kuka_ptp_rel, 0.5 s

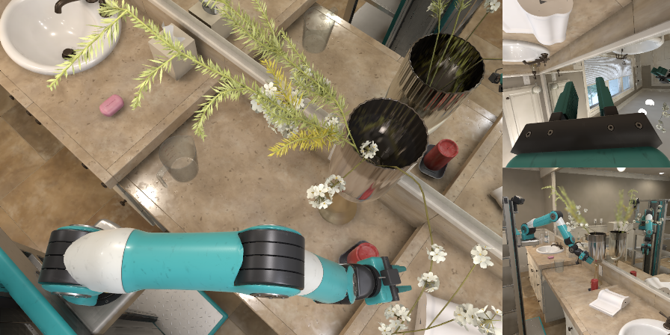R joints 52 63 94 -10 -33 -13, 654 -582 342, 63 -57 -53, 66 75 -3, 32. Torso joints 978. Camera 342 -399 1269, 29 26 -92, 66 -75 0

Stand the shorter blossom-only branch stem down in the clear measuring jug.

PTP_REL {A1 0.12, A2 -10.19, A3 7.80, A4 -0.59, A5 4.44, A6 39.26}
GRIP(30.3)
